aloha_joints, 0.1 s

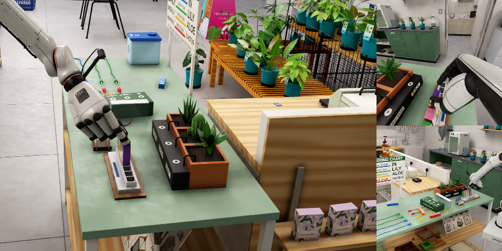R joints 29 13 123 99 -41 0, 548 -412 132, 55 -28 -79, -35 -93 9, 23, tips 23 36 176, 21 98 178, 9 62 98, -14 58 87, -31 57 79. Torso joints 505. Base. Camera -80 -1566 773, 54 73 -41, 82 -57 7
[0.508, 0.228, 2.141, 1.736, -0.714, 0.001, 0.17, 0.023, 0.036, 0.176, 0.021, 0.098, 0.178, 0.009, 0.062, 0.098, -0.014, 0.058, 0.087, -0.031, 0.057, 0.079, 0.505, 0.000, 0.000, 0.000]

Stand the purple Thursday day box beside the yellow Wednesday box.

[0.508, 0.228, 2.141, 1.736, -0.714, 0.001, 0.18, 0.021, 0.035, 0.176, 0.021, 0.098, 0.178, 0.009, 0.062, 0.102, -0.014, 0.058, 0.089, -0.030, 0.056, 0.082, 0.505, 0.000, 0.000, 0.000]
